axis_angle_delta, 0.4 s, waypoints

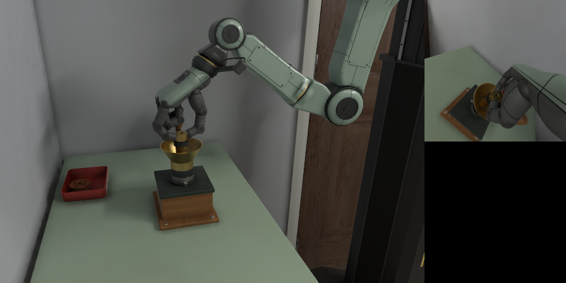R 553 -13 185, 1 1 -100, 99 11 1, 10, tips 23 35 129, 24 75 131, 8 53 77, -13 51 68. Camera 704 761 504, -26 -89 -38, -96 28 0

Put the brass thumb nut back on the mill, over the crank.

position: -0.2 0.0 0.0; rotation: 0.01 0.01 -1.00 27.0; gripper: 0.9; thumb: 0.0 -0.1 0.0; index: 0.0 0.1 0.0; middle: 0.0 0.0 -0.1; ring: 0.0 0.0 0.0
